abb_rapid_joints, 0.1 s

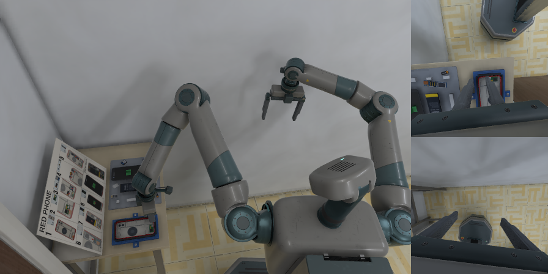R joints 107 10 -87 80 -75 98 -108, 618 23 290, 0 0 -100, 0 -100 0, 128. L joints 117 19 114 134 93 49 137, 237 566 54, 0 0 -100, -97 -25 0, 36. Torso joints 643. Base. Camera -321 378 1225, 65 -2 -76, 2 -100 4
T_ROB_R: MoveAbsJ [106.7,10.2,-87.1,80.3,-74.7,98.4,-108.4], vmax, fine, tool0;
T_ROB_R: g_MoveTo 128.0;
T_ROB_L: MoveAbsJ [117.3,18.5,114.3,134.1,92.7,48.8,136.7], vmax, fine, tool0;
T_ROB_L: g_MoveTo 36.0;
Set_torso [642.9];
Set_base [0.0,0.0,0.0];

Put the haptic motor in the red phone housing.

T_ROB_R: MoveAbsJ [106.7,10.2,-87.1,80.3,-74.8,98.3,-108.4], vmax, fine, tool0;
T_ROB_L: MoveAbsJ [116.5,11.0,118.8,127.7,87.2,48.3,160.3], vmax, fine, tool0;
Set_base [0.0,0.1,0.0];
